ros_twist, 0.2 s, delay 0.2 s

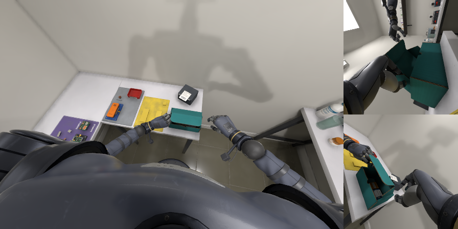R 394 -141 197, 41 28 -87, 62 62 49, 11, tips 15 28 124, 15 65 125, 6 44 74, -10 40 66, -21 39 59. L 434 81 107, 84 -46 -28, 19 75 -63, 4, tips 13 -27 125, 17 -49 125, 6 -44 67, -10 -42 60, -21 -40 54. Base. Head 12 62. Camera 112 14 768, 45 10 -89, 21 -98 0

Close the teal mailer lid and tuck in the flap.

right_twist: {linear: {x: 0.026, y: 0.089, z: 0.016}, angular: {x: 0.02, y: 0.68, z: -0.30}}
right_gripper: {position: 0.011}
right_thumb: {thumb_x: 0.000, thumb_y: 0.000, thumb_z: 0.000}
right_index: {index_x: 0.000, index_y: 0.000, index_z: 0.000}
right_middle: {middle_x: 0.000, middle_y: 0.000, middle_z: 0.000}
right_ring: {ring_x: 0.000, ring_y: 0.000, ring_z: 0.000}
right_little: {little_x: 0.000, little_y: 0.000, little_z: 0.000}
left_twist: {linear: {x: 0.000, y: 0.000, z: 0.000}, angular: {x: 0.00, y: 0.00, z: 0.00}}
left_gripper: {position: 0.000}
left_thumb: {thumb_x: 0.000, thumb_y: 0.000, thumb_z: 0.000}
left_index: {index_x: 0.000, index_y: 0.000, index_z: 0.000}
left_middle: {middle_x: 0.000, middle_y: 0.000, middle_z: 0.000}
left_ring: {ring_x: 0.000, ring_y: 0.000, ring_z: 0.000}
left_little: {little_x: 0.000, little_y: 0.000, little_z: 0.000}
cmd_vel: {linear: {x: 0.000, y: 0.000}, angular: {z: 0.00}}
head: {pan: 0.00, tilt: 0.00}
